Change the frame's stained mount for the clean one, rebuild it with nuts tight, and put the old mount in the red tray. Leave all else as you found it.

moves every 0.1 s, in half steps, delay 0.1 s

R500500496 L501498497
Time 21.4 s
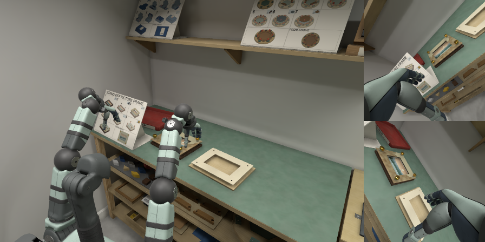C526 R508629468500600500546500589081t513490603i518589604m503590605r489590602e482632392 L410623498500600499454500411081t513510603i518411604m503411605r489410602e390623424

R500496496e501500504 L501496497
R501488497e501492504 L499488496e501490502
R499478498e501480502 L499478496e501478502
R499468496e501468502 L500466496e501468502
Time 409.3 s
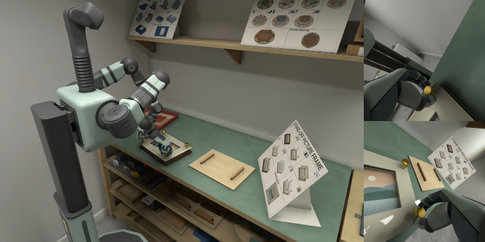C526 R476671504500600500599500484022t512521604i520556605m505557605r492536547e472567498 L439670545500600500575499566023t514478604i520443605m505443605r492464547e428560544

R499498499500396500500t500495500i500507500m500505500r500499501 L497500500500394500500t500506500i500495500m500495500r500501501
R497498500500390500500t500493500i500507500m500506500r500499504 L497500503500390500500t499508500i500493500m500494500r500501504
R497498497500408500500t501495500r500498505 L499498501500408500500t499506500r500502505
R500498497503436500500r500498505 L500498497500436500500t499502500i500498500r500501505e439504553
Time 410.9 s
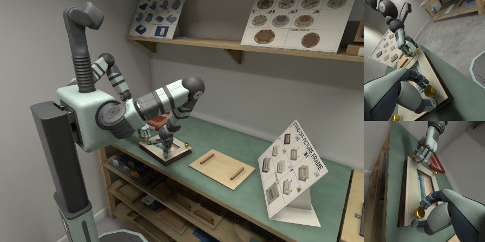C526 R475671504500600500482500598036t512515604i520564605m505563605r492534555e508563454 L440670545499600500412500547036t513485604i520437605m505437605r492466555e388562578

R499500499500394500500 L497500500501396499500
R500500497500414500500 L499498501501414499500e529506492
R499498499500438500500 L501498499501438499500
R497498497500450500500 L501498499501450499500
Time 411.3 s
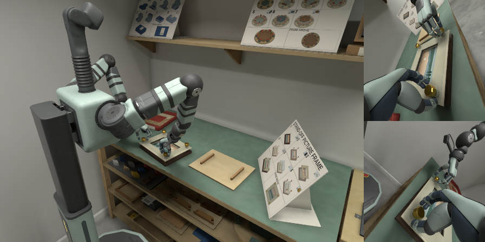C526 R476671505500600500427500568036t512515604i520564605m505563605r492534555e505561458 L439670546499600500401499485036t513485604i520437605m505437605r492466555e393563576

R497498497500454500500 L500498497501454499500e572486458
R497500497500454500500 L498498496501454499500
R497500497500456500500 L500498497500454500500
R498500496500458500500 L501498499500456500500
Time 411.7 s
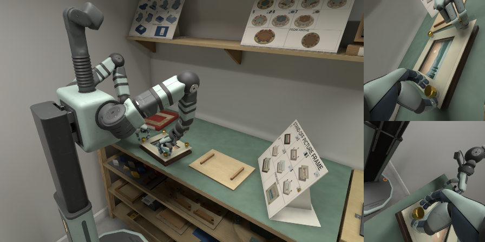C526 R475671505500600500408500539036t512515604i520564605m505563605r492534555e502560465 L439670545500600500412500453036t513485604i520437605m505437605r492466555e411559564

R500500497500458500500 L500498497500456500500
R499500499499456499500 L499498499501454499500e569514424
R496500499499454499500 L497498500501452499500e545528458
R496498502500440500500 L497500500501438499500e540530461
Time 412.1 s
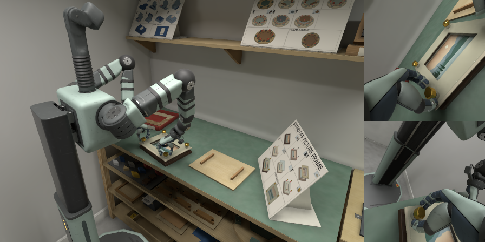C526 R476671504500600500400500506036t512515604i520564605m505563605r492534555e498560473 L440669545500600500431500427036t513485604i520437605m505437605r492466555e426561548

R496498502500422500500 L499500501500420500500
R497500500499408499500 L499500501501406499500
R497500500499398499500 L497498500501396499500
R496498499500414500500 L494498497501410499500
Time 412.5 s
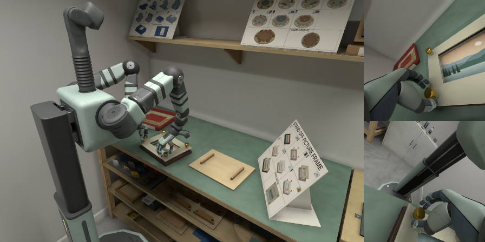C526 R476671504500600500418500443036t512515604i520564605m505563605r492534555e482560490 L440670546500600500492500400036t513485604i520437605m505437605r492466555e432564539

R496498502500456500500 L496498499500452500500
hold
R500500497 L500500497
R501500496501500499500
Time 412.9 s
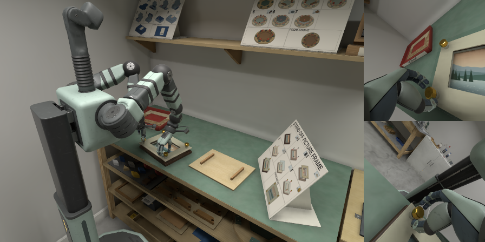C526 R475671504500600500430500428036t512515604i520564605m505563605r492534555e476561494 L439670546500600500513500401036t513485604i520437605m505437605r492466555e433565539

hold
R496498499500500500500
R496498499
hold
